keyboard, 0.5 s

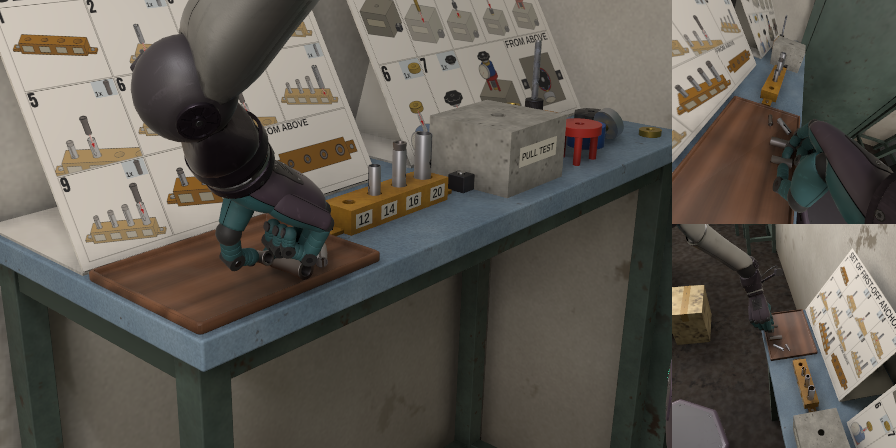R -68 338 811, -21 95 25, 80 2 60, 1, tips 18 34 106, 18 56 108, 7 44 67, -10 41 60, -21 40 54. Camera 364, 0 34 94, 100 0 0

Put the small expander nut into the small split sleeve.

> d29 r22 w48 k18 q23 l15 x1
